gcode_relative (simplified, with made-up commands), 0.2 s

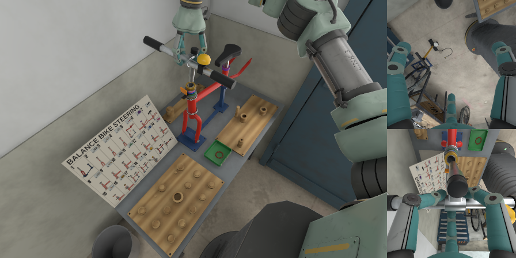R 587 -383 500, 2 24 -97, -85 52 11, 31, tips 0 -19 145, 22 14 145, -22 13 146. L 409 349 594, 0 0 -100, 0 -100 0, 142, tips 0 82 147, 71 -41 147, -71 -41 147. Base. Camera 246 47 897, 34 -45 -82, -82 -57 -3

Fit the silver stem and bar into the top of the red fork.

T1 G91 G1 X2.1 Y0.0 Z-8.9 A0.3 B0.1 C-1.1 S16.0
T2 G91 G1 X0.1 Y0.3 Z-0.1
